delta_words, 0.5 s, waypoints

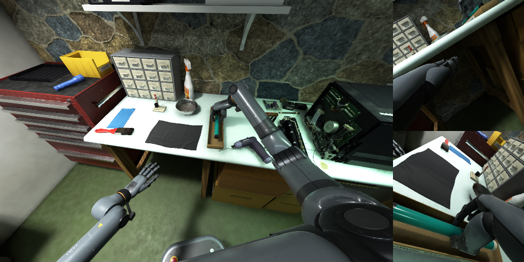R 122 502 581, -1 100 0, -92 -1 39, 7, tips 16 30 123, 25 63 124, 6 44 66, -13 41 58. L -237 689 277, 28 91 31, -30 39 -87, 28, tips 57 -103 74, 33 -143 96, 6 -153 102, -22 -144 97. Base. Head -11 46. Camera 1356, 0 72 70, 100 0 0

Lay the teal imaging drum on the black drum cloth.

R left 40 up 35 near 9 cw 15 close 7t504514496i499487495m500501498r500502498 L right 0 open 1t501500500i500500500m500500500r500500500 B500500500
